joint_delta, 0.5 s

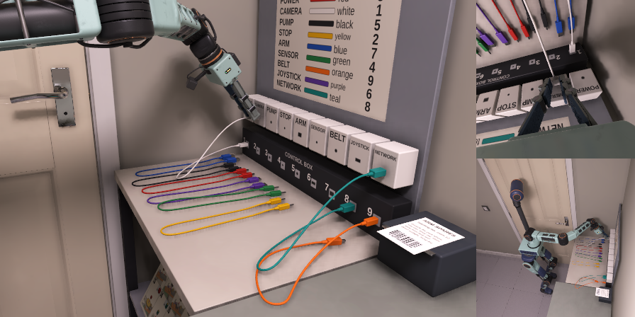R joints 14 83 82 72 -114 65 65, 770 231 158, 61 2 -79, -3 100 0, 20. Torso joints 394. Base. Camera 249 -744 405, 42 84 -33, 90 -44 1

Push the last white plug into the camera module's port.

R499499500501499499502502 B500500500
